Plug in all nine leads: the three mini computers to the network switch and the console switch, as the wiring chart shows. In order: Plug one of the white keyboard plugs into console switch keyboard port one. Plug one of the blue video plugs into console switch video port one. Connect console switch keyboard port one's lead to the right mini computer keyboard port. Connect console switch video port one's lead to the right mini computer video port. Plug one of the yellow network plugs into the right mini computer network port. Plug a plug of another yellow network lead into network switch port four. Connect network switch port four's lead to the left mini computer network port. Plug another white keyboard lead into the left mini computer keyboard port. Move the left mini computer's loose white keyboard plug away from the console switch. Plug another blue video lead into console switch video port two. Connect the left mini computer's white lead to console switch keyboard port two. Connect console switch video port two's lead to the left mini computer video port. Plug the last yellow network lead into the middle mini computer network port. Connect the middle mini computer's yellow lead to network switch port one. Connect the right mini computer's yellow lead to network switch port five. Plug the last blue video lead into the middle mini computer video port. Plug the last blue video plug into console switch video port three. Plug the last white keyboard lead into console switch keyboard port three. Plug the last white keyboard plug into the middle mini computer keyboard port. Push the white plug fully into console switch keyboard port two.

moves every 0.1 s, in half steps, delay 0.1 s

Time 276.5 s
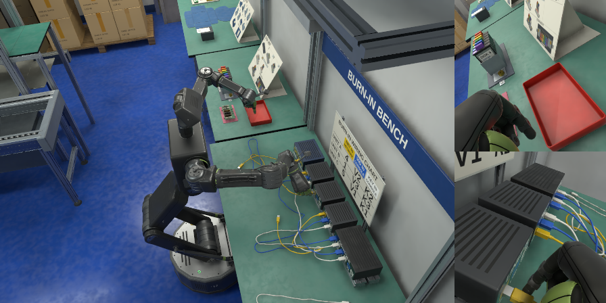C544 R571853526538593505522496403001t516535624i516558625m507545563r490543556l478542551e519776488 L511830669517598503517500401011t515472625i515434625m506457574r490460566l479461560e445774684

R504498502i506468483
R508498502502504498500
R510498504502506498500
R512498504500506498500
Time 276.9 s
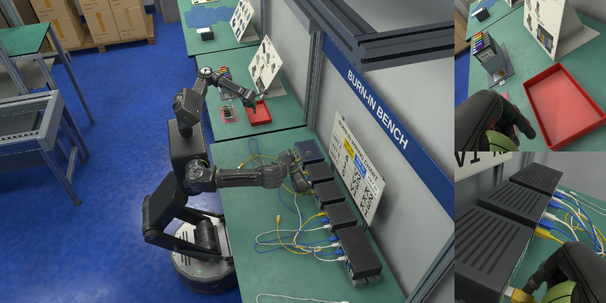C544 R572853526538592504519496402001t515535624i516558625m507545563r490543556l478542551e519777489 L511830669517598503517500401011t515472625i515434625m506457574r490460566l479461560e445774684

R512498504500504496500
R512498504502504496500
R514498504502504496500t506531486
R514498506502504496500
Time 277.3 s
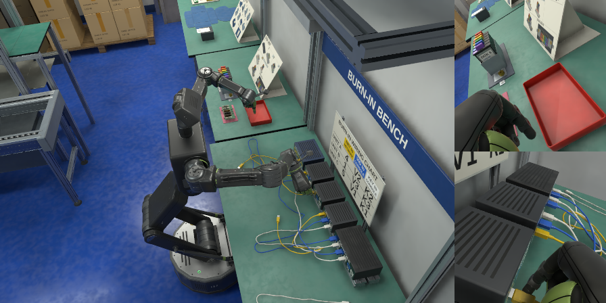C544 R573853527539592502515496401000t513536624i516558625m507545563r490543556l478542551e519778491 L511829669517598503517500401011t515472625i515434625m506457574r490460566l479461560e445774684

R514498506502506496500
R514498506
R514498506500502498500t509530486
hold
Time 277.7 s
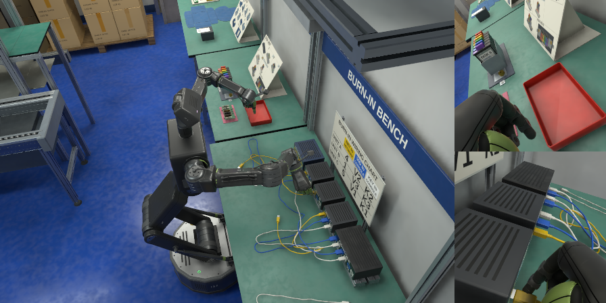C544 R573853527540592500511496401000t511537624i516559626m507545563r490543556l478542551e519778493 L511829669517598503517500401011t515472625i515434625m506457574r490460566l479461560e445774684

R514500504t507531486i506468484
hold
hold
hold
R506498500502492500500t505523491i504474489
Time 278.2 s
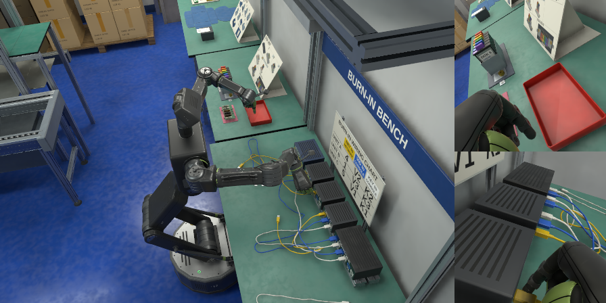C544 R574853527540592500511496401000t511537624i516559626m507545563r490543556l478542551e520778493 L511829669517598503517500401011t515472625i515434625m506457574r490460566l479461560e445774684

R502498496500484502500t502508497i502491497
R502498494500482502500t499499500i499501500
R500498494500484502500t499497500i499503500
R496498494500490502500t500496500i499505500
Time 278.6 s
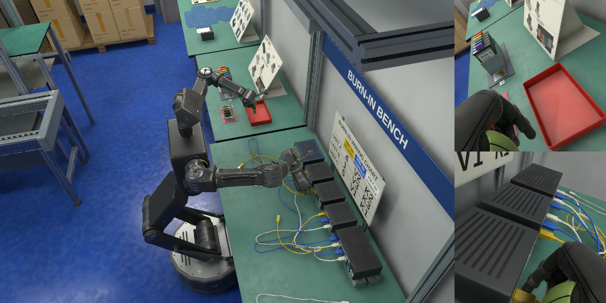C544 R574853527539592504519496402002t512536624i516560626m507545563r490543556l478542551e519777490 L511830670517598503517500401011t515472625i515434625m506457574r490460566l479461560e445774684

R496498494500494502500t502493500i499506499m500499505r500500503l500499504
R494490496t503493500i499504499r500499504l500499503
R490476496t503496500i500501499m499499508r500498507l501498506
R474456492500502502500t502499500i500499500r500499504l500500503
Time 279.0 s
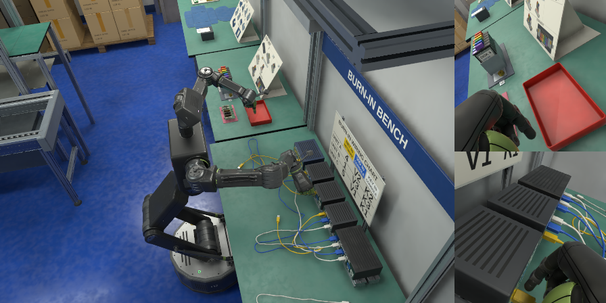C544 R574852527537593506525496403011t513529624i515566625m507544566r490542558l478541553e519776488 L512830670517598503517500401011t515472625i515434625m506457574r490460566l479461560e445774684

R456440482500502504500m500501504r500501504l500500503
R448442446500504508500m500500502r500500502l500500502
R444456408500506512500m500500502r500500502
R446468388500506514500m500500502
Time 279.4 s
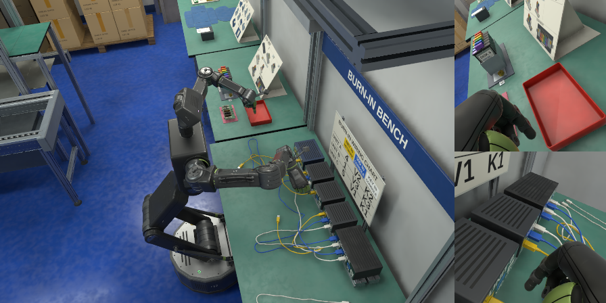C544 R564840519534594505523497403012t515528624i515566626m506543572r490541564l478540558e513767474 L511830670517598503517500401011t515472625i515434625m506457574r490460566l479461560e445774684

R450472382500504514500m500500502r500499501l500500501
R450474380500506514500r500499501
R450474382500506514500r500499501
R452474386500504512500l501499501e422500410
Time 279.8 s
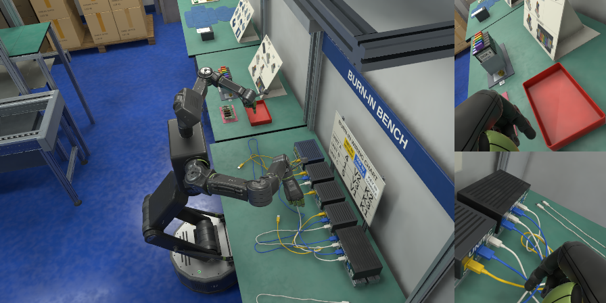C544 R553834493525597504519499402012t515528624i515566626m506543574r490540565l478540559e499765451 L512830669517598503517500401011t515472625i515434625m506457574r490460566l479461560e445774684

R456476396498504510500
R468482424498504508500
R480488450500502506500
R490492476500502504500
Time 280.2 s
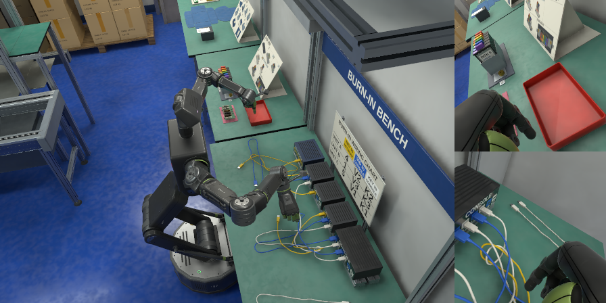C544 R545830474518598503517500401012t515528624i515566626m506543574r490540566l479539560e485767438 L511829669517598503517500401011t515472625i515434625m506457574r490460566l479461560e445774684

hold
hold
hold
R498498500
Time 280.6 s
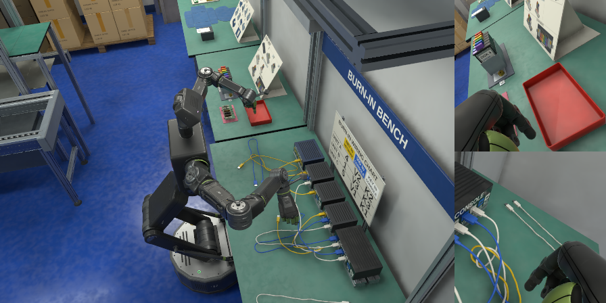C544 R544830472517599503516501401012t515528624i515566626m506543574r490540566l479539560e485768437 L512830669517599503517500401011t515472625i515434625m506457574r490460566l479461560e445774684

B500495501
B499487504
B498478507
B497470509
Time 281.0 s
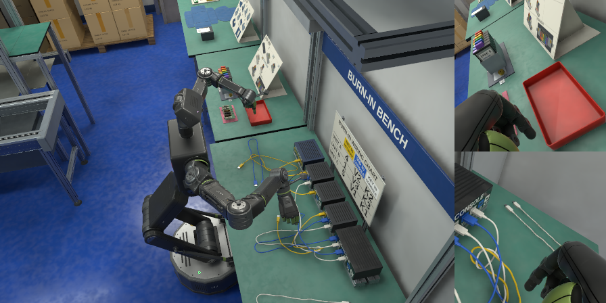C544 R545829470517599503517500401012t515528624i515566626m506543574r490540566l479539560e486768433 L511830667517599503518500402011t515472625i515434625m506457574r490460566l479461560e444774679

B496462511
B495455513
B495448515
B495443516
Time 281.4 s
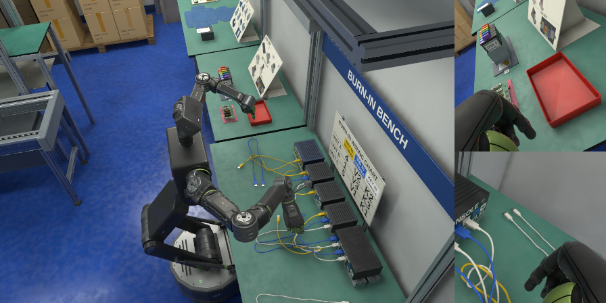C544 R549830456517599504520500402012t515528624i515566626m506543574r490540566l479539560e492768416 L508830652517598504521500402011t515472625i515434625m506457574r490460566l479461560e440774661

B495440517
B495438518
B495436519
B494436519
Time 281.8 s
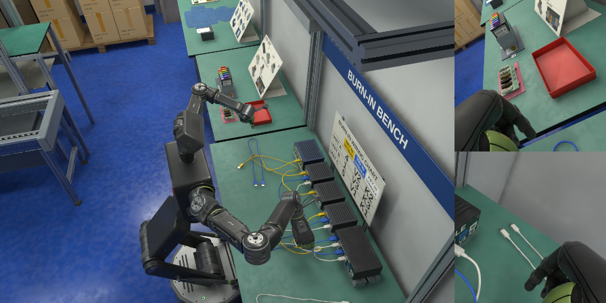C544 R555830439517599505525500403012t515528624i515566626m506543574r490540566l479539560e500767399 L506829633517598505525500403011t515472625i515434625m506457574r490460566l479461560e438774641

B494437518
B495440517
B495443517
B495449515
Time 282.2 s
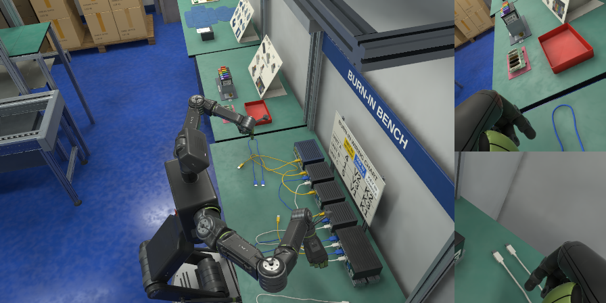C544 R565830416516598506531501405012t515528624i515566626m506543574r490540566l479539560e513767371 L503829607516598506531501405011t515472625i515434625m506457574r490460566l479461560e435774609

B496454513
B497462511
B497469510
B498477507
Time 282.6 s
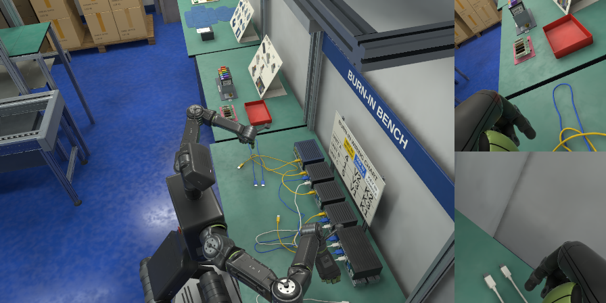C544 R571830404516599507534501406012t515528624i515566626m506543574r490540566l479539560e520767360 L503829592516598507535501406011t515472625i515434625m506457574r490460566l479461560e434775595

B499486504
hold
hold
L497500504500498500500t500502500i499499500 B500500500
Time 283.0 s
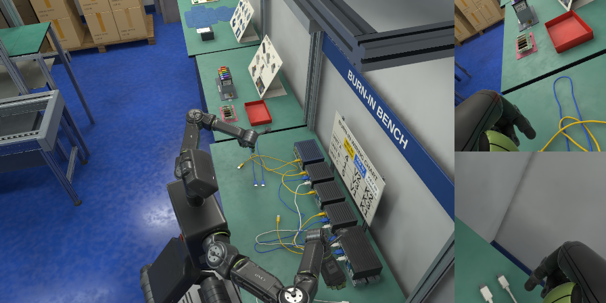C544 R574830400516599507535501406012t515528624i515566626m506543574r490540566l479539560e523767355 L503829587516598507536501407011t515472625i515434625m506457574r490460566l479461560e434775588

L496500501500490500500
L496502497500480498500i500499500
L496506501503460496500
L493512507503444496500e542490492
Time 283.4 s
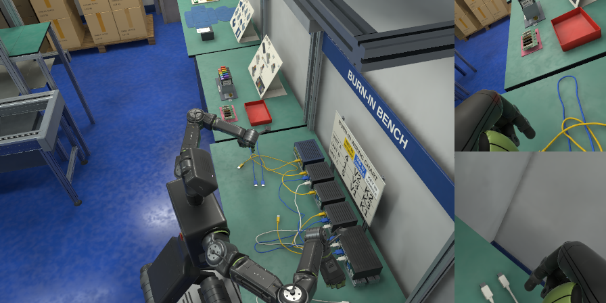C544 R574830400516599507535500406012t515528624i515566626m506543574r490540566l479539560e523767354 L502830587516598509547500412014t515474625i515433625m506457574r490460566l479461560e438775588

L492516511502436498500e549486490
L492516511502432498500e545484489
L490516510503430496500e543488488
L492514511505430497500e539498490
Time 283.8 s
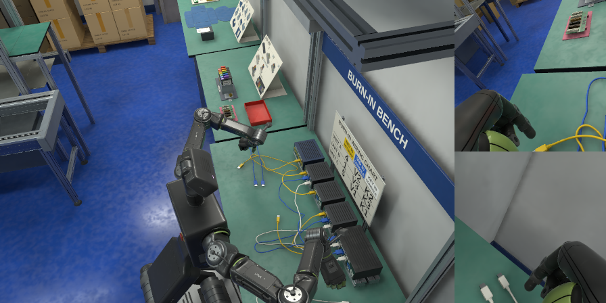C544 R574830400516599506535500406012t515528624i515566626m506543574r490540566l479539560e523767354 L501834590511598517583500445014t515474625i515433625m506457574r490460566l479461560e447771585

L492516511504432499500e534512493
L492516511504430499500e530516494
L492516511504430499500e526518495
L492516511504432499500e524514495
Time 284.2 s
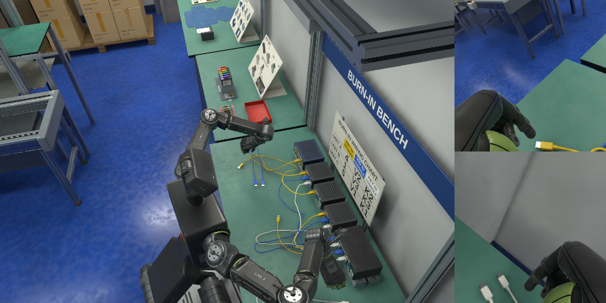C544 R574830400516599507535500406012t515528624i515566626m506543574r490540566l479539560e523768354 L499837592502597523599500488014t515474625i515433625m506457574r490460566l479461560e453773584

L491516513504432499500e519516496
L491516513504432501500
L492516511504432501500
L493516513504430501500
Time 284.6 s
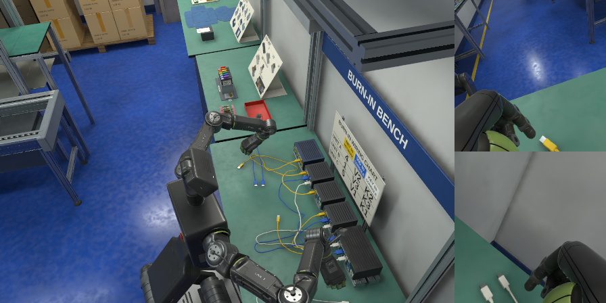C544 R574830400516599506535500406012t515528624i515566626m506543574r490540566l479539560e523768354 L497841595489597524592500539014t515474625i515433625m506457574r490460566l479461560e457777583

L493516515504432501500
L491518513504432501500
L491518513504432503500
L491516513502432502500
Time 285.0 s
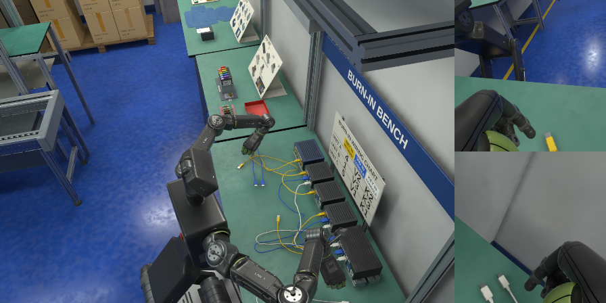C544 R574830400516599507535500406012t515528624i515566626m506543574r490540566l479539560e523768354 L496846598475596516554500584014t515474625i515433625m506457574r490460566l479461560e458784583

L494516511502432502500
L494518511502432502500
L494520509502432502500
L494520507502430502500
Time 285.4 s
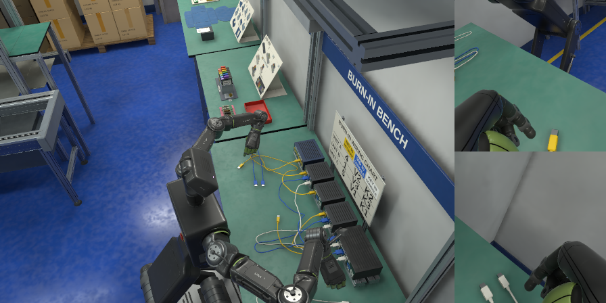C544 R574830400516599507535500406012t515528624i515566626m506543574r490540566l479539560e523768354 L495850600468595501504500600014t515474625i515433625m506457574r490460566l479461560e455789585

L495520503502432502500
L495522503502432502500
L495522503500434502500
L498518502498438502500
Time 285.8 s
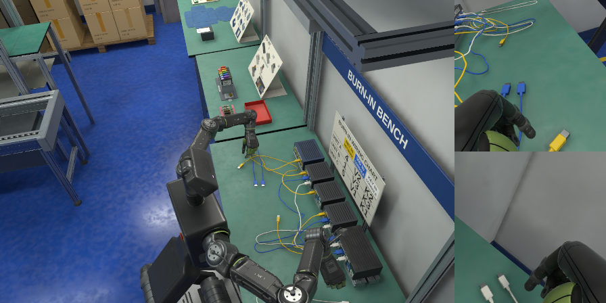C544 R574830400516599506535500406012t515528624i515566626m506543574r490540566l479539560e523768354 L494855601468594487460499591014t515474625i515433625m506457574r490460566l479461560e447791587

L498512500500454500500
L498506500500470500500
L498502500
L498500498500496500500
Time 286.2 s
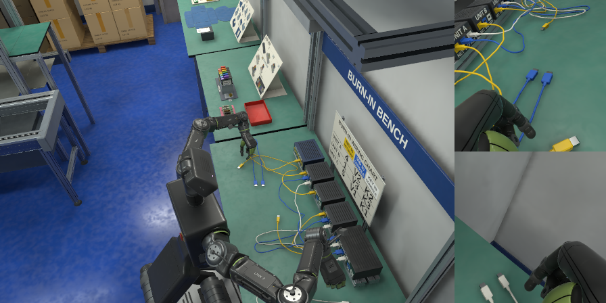C544 R574830400516599506535500406012t515528624i515566626m506543574r490540566l479539560e523768354 L494858601474593474429500570014t515474625i515433625m506457574r490460566l479461560e437791589

L498498498
hold
hold
L503498496 B500500502
L511498494500502498500 B500500505
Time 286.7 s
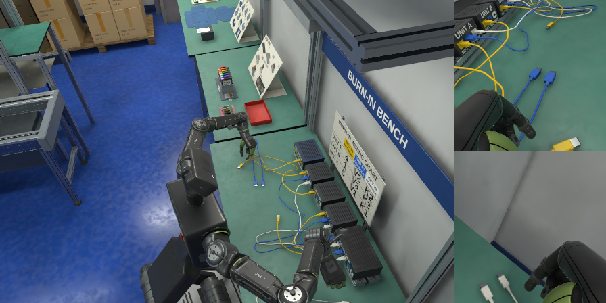C544 R574830400516599506535500406012t515528624i515566626m506543574r490540566l479539560e523768354 L494858601474593474428500570014t515474625i515433625m506457574r490460566l479461560e436791589

L518498491500504500500 B500500508
L523498488500506500500 B500500511
L527498487500506500500 B499500514
L534498485500506500500 B499500517
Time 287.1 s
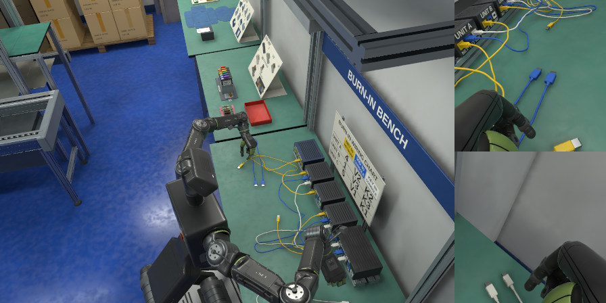C544 R575830403516599507538500407012t515528624i515566626m506543574r490540566l479539560e525768356 L495858600474593474429500570014t515474625i515433625m506457574r490460566l479461560e437792588

L539496483500508500500 B500500519
L542496482500508500500 B500500520
L544498481501508498500 B499500521
L545498482502510499500 B499501522
